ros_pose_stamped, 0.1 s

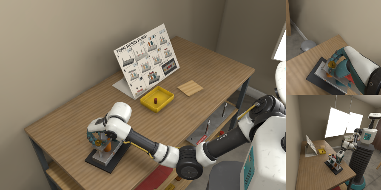R 610 -189 145, 1 0 -100, 99 -16 1, 23, tips 13 27 124, 24 65 126, 6 66 125, -10 43 56, -22 42 51. Base. Camera 255 481 1061, 18 -73 -66, -97 -24 0
pose: {position: {x: 0.6104, y: -0.1893, z: 0.1446}, orientation: {x: 0.760, y: 0.650, z: 0.005, w: 0.003}}
gripper: {position: 0.0231}
thumb: {thumb_x: 0.0135, thumb_y: 0.0271, thumb_z: 0.1239}
index: {index_x: 0.0237, index_y: 0.0646, index_z: 0.1256}
middle: {middle_x: 0.0062, middle_y: 0.0658, middle_z: 0.1251}
ring: {ring_x: -0.0101, ring_y: 0.0426, ring_z: 0.0560}
little: {little_x: -0.0219, little_y: 0.0418, little_z: 0.0507}
base: {forward: 0.0000, left: 0.0000, turn_left: 0.000}

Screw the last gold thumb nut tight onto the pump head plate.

pose: {position: {x: 0.6110, y: -0.1895, z: 0.1438}, orientation: {x: 0.757, y: 0.653, z: -0.001, w: 0.004}}
gripper: {position: 0.0090}
thumb: {thumb_x: 0.0145, thumb_y: 0.0301, thumb_z: 0.1239}
index: {index_x: 0.0237, index_y: 0.0636, index_z: 0.1256}
middle: {middle_x: 0.0062, middle_y: 0.0648, middle_z: 0.1251}
ring: {ring_x: -0.0104, ring_y: 0.0420, ring_z: 0.0563}
little: {little_x: -0.0215, little_y: 0.0419, little_z: 0.0506}
base: {forward: 0.0000, left: -0.0001, turn_left: 0.000}
